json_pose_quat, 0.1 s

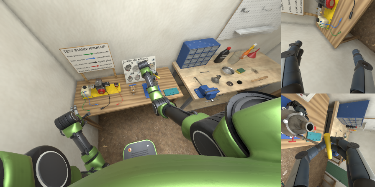R 696 -287 1142, 30 -77 -57, 30 -49 82, 6, tips 0 -12 144, 12 10 146, -12 12 146. L 425 386 1147, 69 33 -65, -58 -28 -76, 126, tips 0 75 145, 12 -74 147, -12 -74 147. Base. Head -12 58. Camera 100 -13 1834, 52 -11 -85, -21 -98 0
{"right": {"position": [0.696, -0.287, 1.142], "rotation": [0.460, 0.861, 0.208, 0.062], "gripper": 0.006, "thumb": [0.000, -0.012, 0.144], "index": [0.012, 0.010, 0.146], "middle": [-0.012, 0.012, 0.146]}, "left": {"position": [0.425, 0.386, 1.147], "rotation": [0.356, -0.768, 0.483, -0.225], "gripper": 0.126, "thumb": [0.000, 0.075, 0.145], "index": [0.012, -0.074, 0.147], "middle": [-0.012, -0.074, 0.147]}, "base": [0.000, 0.000, 0.000], "head": [-0.208, 1.014]}

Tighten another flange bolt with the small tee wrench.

{"right": {"position": [0.699, -0.292, 1.142], "rotation": [0.461, 0.887, -0.001, -0.043], "gripper": 0.000, "thumb": [0.000, 0.008, 0.135], "index": [0.012, -0.009, 0.136], "middle": [-0.012, -0.010, 0.135]}, "left": {"position": [0.426, 0.386, 1.147], "rotation": [0.356, -0.768, 0.484, -0.224]}}
